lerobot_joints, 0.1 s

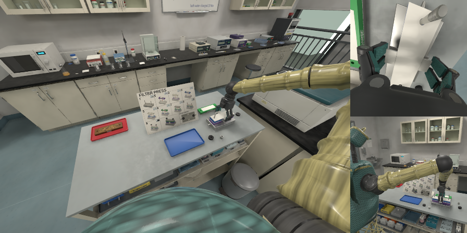R joints 136 60 18 103 -72 -58 -76, 670 -525 76, -1 0 -100, -98 -18 1, 99. Torso joints 685. Base. Head -14 44. Camera 129 -20 687, 70 -17 -69, -24 -97 0
{"j1.pos": 136.1, "j2.pos": 59.7, "j3.pos": 18.2, "j4.pos": 103.2, "j5.pos": -72.5, "j6.pos": -58.1, "j7.pos": -76.3, "grip.pos": 88, "t1.pos": 684.6, "forward.pos": 0.0, "left.pos": 0.0, "turn_left.pos": 0.0, "pan.pos": -13.8, "tilt.pos": 44.0}

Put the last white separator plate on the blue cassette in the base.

{"j1.pos": 136.2, "j2.pos": 59.8, "j3.pos": 17.9, "j4.pos": 103.6, "j5.pos": -73.2, "j6.pos": -57.4, "j7.pos": -75.8, "grip.pos": 100, "t1.pos": 684.2, "forward.pos": 0.0, "left.pos": 0.0, "turn_left.pos": 0.0, "pan.pos": -13.8, "tilt.pos": 44.0}
